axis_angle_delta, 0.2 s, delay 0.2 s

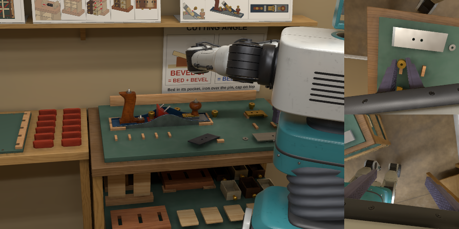R 269 -200 302, 0 0 -100, 0 -100 0, 128. L 408 129 65, 0 0 -100, -68 74 0, 23. Base. Camera -977 162 682, 88 23 -42, 27 -96 4

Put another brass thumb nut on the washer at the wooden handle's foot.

left position: -0.6 1.8 0.7; rotation: 0.00 0.00 1.00 21.6; gripper: 0.0
base: 0.0 0.0 0.0
